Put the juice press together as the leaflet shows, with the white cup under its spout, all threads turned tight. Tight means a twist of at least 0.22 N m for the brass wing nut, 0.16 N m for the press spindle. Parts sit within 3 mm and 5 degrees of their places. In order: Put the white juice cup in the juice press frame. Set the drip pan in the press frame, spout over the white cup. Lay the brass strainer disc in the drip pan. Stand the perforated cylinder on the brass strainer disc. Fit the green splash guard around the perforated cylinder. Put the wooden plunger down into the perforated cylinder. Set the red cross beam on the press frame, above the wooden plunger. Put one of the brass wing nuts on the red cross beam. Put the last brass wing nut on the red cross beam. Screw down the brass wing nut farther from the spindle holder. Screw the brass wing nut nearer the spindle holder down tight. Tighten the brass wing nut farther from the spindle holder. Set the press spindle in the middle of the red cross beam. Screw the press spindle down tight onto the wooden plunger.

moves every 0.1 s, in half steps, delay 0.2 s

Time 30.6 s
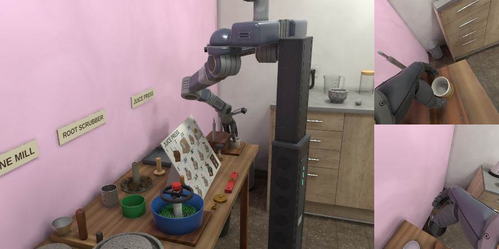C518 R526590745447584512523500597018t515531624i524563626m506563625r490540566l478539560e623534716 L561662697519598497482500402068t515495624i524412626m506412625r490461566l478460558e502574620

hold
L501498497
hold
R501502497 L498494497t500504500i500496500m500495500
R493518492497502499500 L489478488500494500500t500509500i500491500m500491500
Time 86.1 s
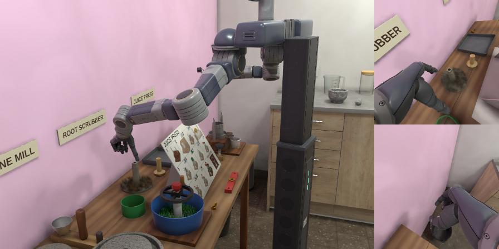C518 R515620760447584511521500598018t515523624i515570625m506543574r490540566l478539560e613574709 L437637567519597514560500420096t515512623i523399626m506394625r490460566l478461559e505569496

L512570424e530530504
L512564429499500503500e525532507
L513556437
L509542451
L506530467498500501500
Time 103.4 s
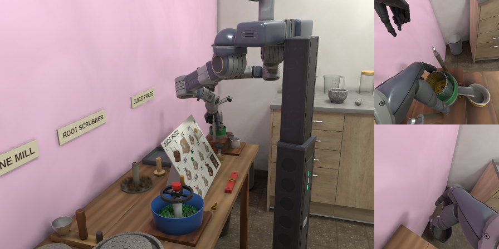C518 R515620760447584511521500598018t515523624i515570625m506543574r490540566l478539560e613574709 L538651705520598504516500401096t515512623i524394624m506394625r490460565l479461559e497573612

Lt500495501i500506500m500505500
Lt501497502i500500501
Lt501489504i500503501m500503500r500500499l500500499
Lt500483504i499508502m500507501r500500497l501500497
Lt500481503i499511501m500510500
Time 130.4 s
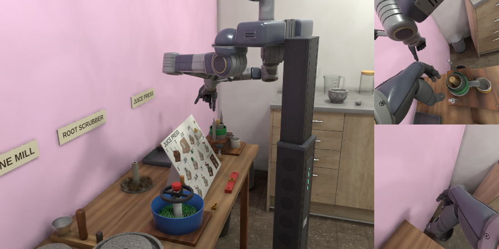C518 R508625754447585506511500599042t515506624i515582626m506544574r490540566l478539560e609576709 L528617694505600502513501401045t515483625i525424626m506424626r490460565l478460558e481545606

R439540445499464498500t500510500i500495500e463502503 L433458428503470489500l501501501e449484419
R442538448499464498500t500509500i500495500e463494503 L434460429503468489500e456486415
R447532452501464497500t500499500i500496500e458492503 L436460433505466488500e463486415
R447536452501464497500t501503499i501490498m500500498r500500498l501500498e456494504 L440464431505466488500e470490416
R445532453501464497500t500504500i500499500m500500501r500500499l501500500e450488505 L439464433505466488500e476490414
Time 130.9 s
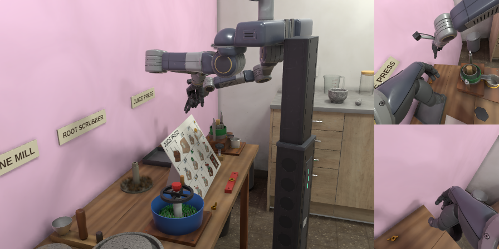C518 R491636739450586488478501598023t515520625i515571626m506543574r490540566l478539560e600576710 L510606675514599508541502409047t515484625i524422625m506422626r490460566l479461560e467541584

R444534451502464496500t500506499i500496499m500500499e442484503 L440464435506466490500e481490414
R441536449503464498500t499501500i499504501m500500501r500500501l500500501e433484499 L442464434507466489500e487492413
R438540443501466497500t500501500 L442464434507466489500e493492412
R435540443501470497500 L442464434508466491500e500494415
R439536445502474499500 L442464434509466492500e505492412
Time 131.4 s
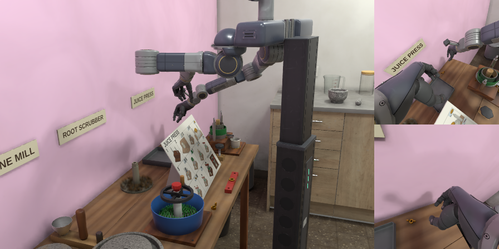C518 R475647725459588474447501585019t515523624i515569625m506543574r490540566l479539560e583573710 L494596658520596521568501427047t515484625i524422625m506422626r490460566l479461560e463538559

R450532453502480499500 L442466434509466492500
R464524465502488499500 L443468433509466492500
R476512479501492502500 L440468431509468492500e524498408
R493506488 L436476428509468492500e531498409
R501500495500500500500 L432482426510468494500e538504409
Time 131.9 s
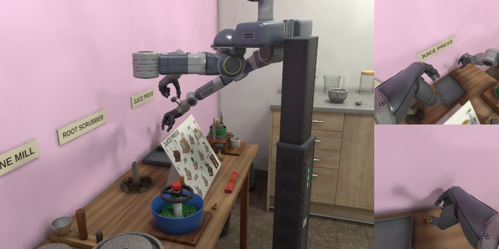C518 R462655714465588468433500575018t515523624i515570626m506543574r490540566l479539560e567572704 L477587640518592536588501452047t515484625i524422625m506422626r490460566l479461560e467537534

L431492424510472497500e544514415
L434500425508476498500e548518422
L437506430505480497500e545518433
L448508442505484497500e540514449
L463506459504488500500e528508468
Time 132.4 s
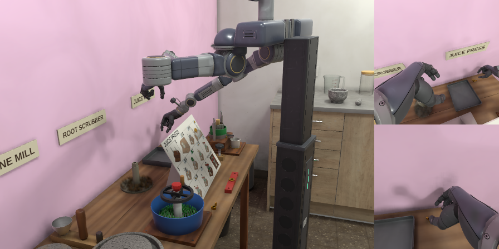C518 R462655714465588468433500575018t515523624i515570626m506543574r490540566l479539560e566573703 L458585621512588547597500476047t515484625i524422625m506422626r490460566l479461560e479541511

L478504473503492501500
L490500487
hold
hold
hold
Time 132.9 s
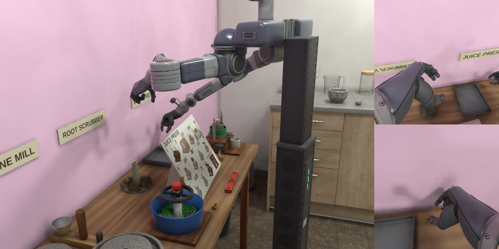C518 R462655714465588468433500575018t515523624i515570626m506543574r490540566l479539560e566572703 L451586614509586550598500482047t515484625i524422625m506422626r490460566l479461560e484542505

hold
L505500501
R505498497 L506500503
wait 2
L503498501
hold
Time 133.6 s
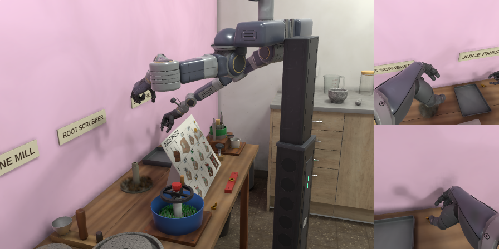C518 R462655714465588468433500575018t515523624i515570626m506543574r490540566l479539560e567572704 L452586615509586549598500482047t515484625i524422625m506422626r490460566l479461560e483542506

hold
R503506498e497506499 L503508498e498508504
R503522498e497522499 L503522498e498524504
R503538498e496538498 L503538501e498540504
R503546498e494546494 L503548501e498546504
R502544499e494544494 L503546501e498544504
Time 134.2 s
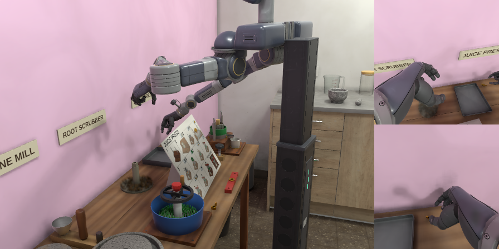C518 R462660714465588468433500575018t515523624i515570626m506543574r490540566l479539560e566577703 L452591615509586549598500482047t515484625i524422625m506422626r490460566l479461560e483547506

R501540497e496542498 L502540499e497542502
R502534496e499540503 L503532498e497538502
R503520498e503528505 L503520498e497526502
hold
hold
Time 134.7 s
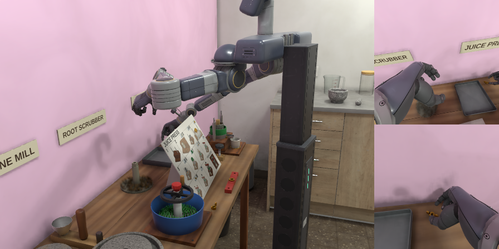C518 R462671714465588468433500575018t515523624i515570626m506543574r490540566l479539560e566587704 L452602615509586550598500482047t515484625i524422625m506422626r490460566l479461560e483557506

hold
hold
hold
R502518492
R500536488
R500538491
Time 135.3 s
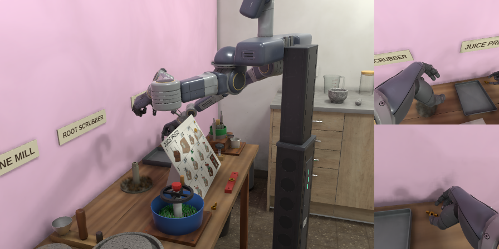C518 R462671714465588468433500575018t515523624i515570626m506543574r490540566l479539560e566588703 L452602615509586549598500482047t515484625i524422625m506422626r490460566l479461560e483557506

R501530495
R501516495
hold
hold
Ri500501500
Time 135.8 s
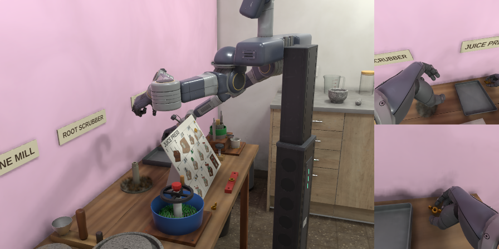C518 R462679712465588468433500575018t515523624i515570626m506543574r490540566l479539560e563593699 L452602615509586549598500482047t515484625i524422625m506422626r490460566l479461560e483557506

Rt500504500i500495500
hold
Rt500504500i500494500
Rt500504500i500493500
L503498501
R505500497t500504500i501493499
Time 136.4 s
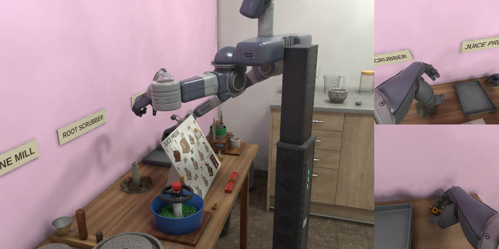C518 R461679712465588468433500575012t515527624i515566626m506543574r490540566l479539560e563593699 L452602615509586549598500482047t515484625i524422625m506422626r490460566l479461560e483557506

Rt500504500i501492499
hold
Rt499502499i500497499
Rt500506498i501493497m500500498r500500498l500500498
Rt500511497i501489496m500500497r500500497
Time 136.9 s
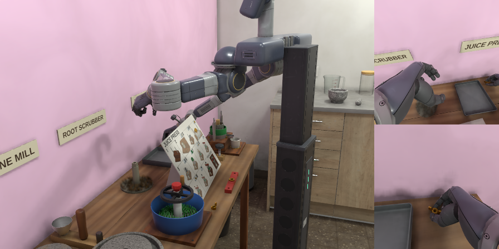C518 R462679712465588468433500575006t516531625i516559626m506543574r490540566l479539560e563593699 L452602615509586549598500482047t515484625i524422625m506422626r490460566l479461560e483557506

Rl501500497
Rt500511497m500500497r500500497
Ri502490497m500500497r500500497l501501497
Rt500511497m500500497
Rm500500497r500500497l500500498
